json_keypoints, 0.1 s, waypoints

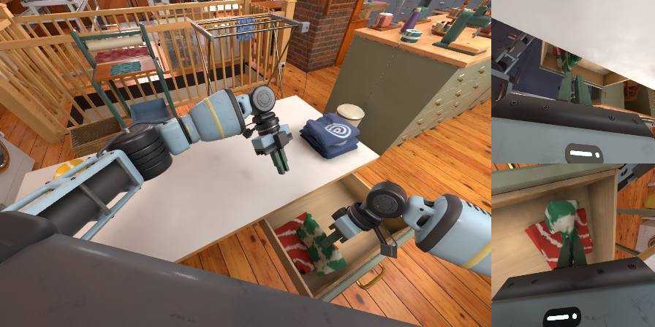R 379 -190 775, -29 34 -90, -56 70 45, 4. L 523 -28 907, -40 -47 -78, 79 -61 -4, 9. Base. Head 12 50. Camera 185 16 1317, 63 13 -77, 21 -98 0
{"right": {"points": [413.8, -230.5, 882.6, 386.2, -198.0, 769.8, 372.6, -181.2, 780.6]}, "left": {"points": [571.6, 29.0, 1001.6, 534.7, -36.4, 906.9, 512.0, -19.0, 908.0]}, "base": [0.0, 0.0, 0.000], "head": [0.211, 0.873]}

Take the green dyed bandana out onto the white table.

{"right": {"points": [430.5, -250.3, 879.4, 404.7, -219.3, 765.9, 393.2, -205.2, 774.2]}, "left": {"points": [571.0, 29.1, 1001.9, 535.1, -36.4, 906.9, 511.7, -18.7, 907.9]}, "base": [-0.3, 0.1, 0.000], "head": [0.203, 0.873]}
